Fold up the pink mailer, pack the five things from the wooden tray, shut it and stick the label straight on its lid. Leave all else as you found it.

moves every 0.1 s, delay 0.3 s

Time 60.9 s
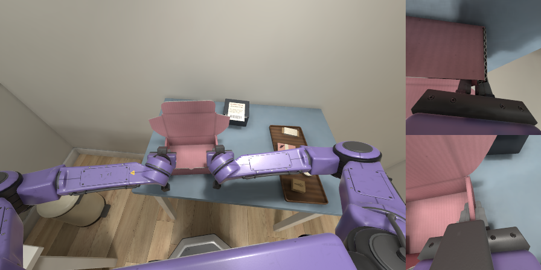C553 R514652344498571570600499504013e598598303 L462650341490569571401490496014e389593279 E492553

L495520500e502510498
L495520500
L494520500
L494519500
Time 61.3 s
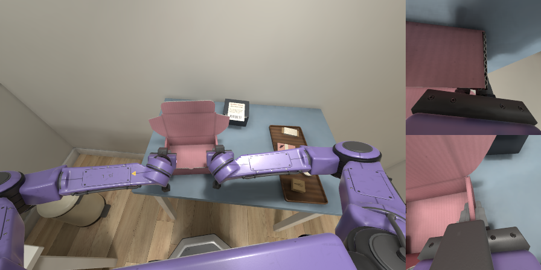C553 R514652344497571570600500504013e598598303 L461652341490570571401489496017e389594279 E492553

hold
hold
hold
hold
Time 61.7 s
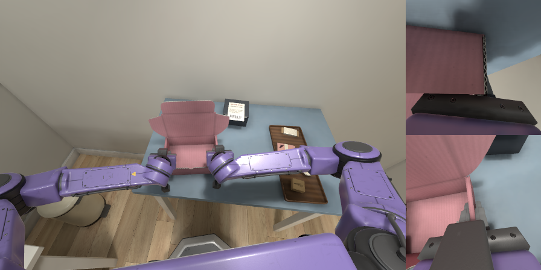C553 R514652344497571570600500504013e598598303 L461653341490570570401490496016e388595279 E492553

hold
L495516501500499503504
L495514501
L495506501
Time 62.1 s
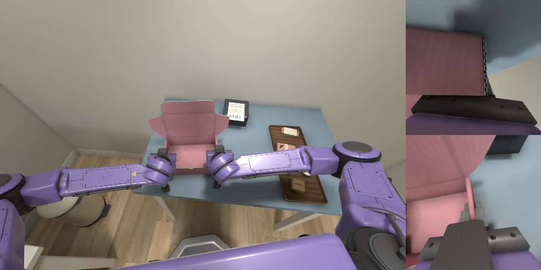C553 R514652344497571570600500504013e598598303 L461654341490571570401490496016e388595279 E492553

R498500504501499500500 L494500503
R495499512501498500500 L491499508500498502500
R490499523501497500500 L487499517501496502500
R485499536500495500500e490496508 L482500527500494502500
R483500544499493500500 L480500533500493502500
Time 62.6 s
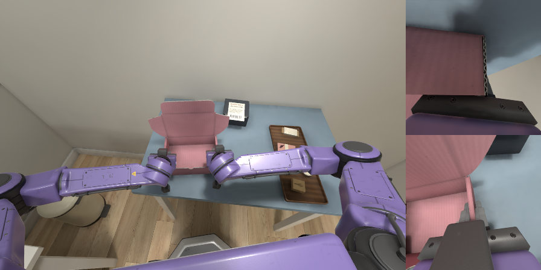C553 R514652345496570571600500505013e598598303 L461653341489571570401490495016e389594278 E492553

R484500543499494500500 L481501532500493503500
R487500535500495500500 L483501526500494503500
R492499522
R497499511500498500520 L493500507500498502517
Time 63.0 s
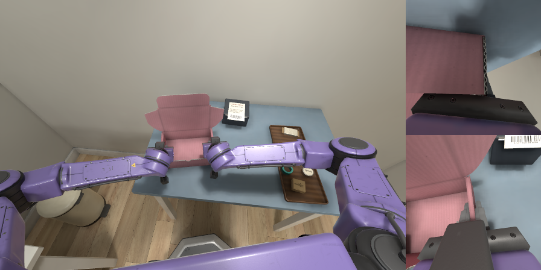C553 R509652357492570571599500511013e594596306 L456653350485571569401489489016e390592279 E492553

R500499504
L497501501
hold
R500497499 L499497500
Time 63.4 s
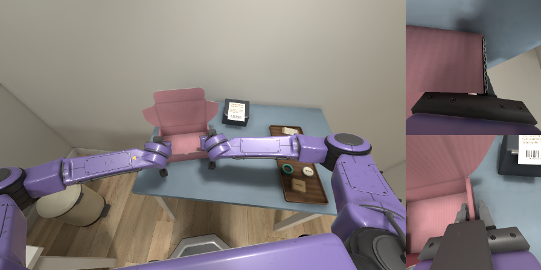C553 R507652362490570571599500514033e592595307 L453653354482571569402489486033e390592280 E492553

R500484496 L500484497e497498498
R503470493499499499500 L500469493500499499500
R511457489499497499500 L498453489497498495500
R522455487497492497500e532476487 L493447486493495490500
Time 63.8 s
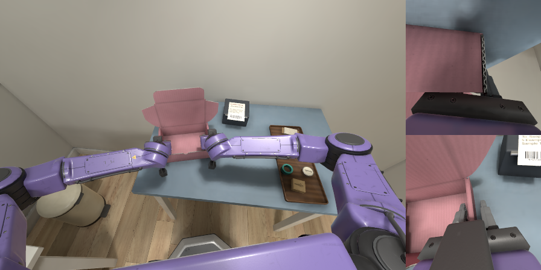C553 R507651362490570570599500514033e593595307 L453652354482570569402488486033e390592280 E492553

R539466487495485495500e549476472 L486453486486492481500
R553481490493479494503 L481464487481489474500
R563492491492475493500 L479473488477487469500
R567497492492473492506 L478476489476486467503e477488471
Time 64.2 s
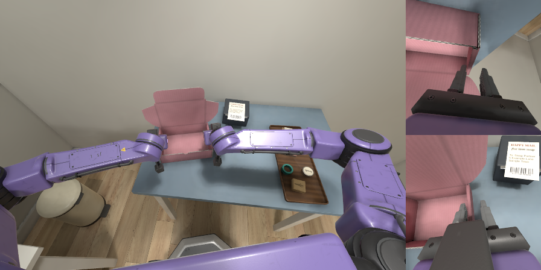C553 R512638358486572568598498522033e602588304 L451637350486576563402496482033e385585277 E492553

R568498491491472492500 L478477490476486465500e481492473
R569499491491472492506 L478477491476486465500
R569498492491472493500 L480476493476486465500
R570498492491472493505 L483475495476486465500
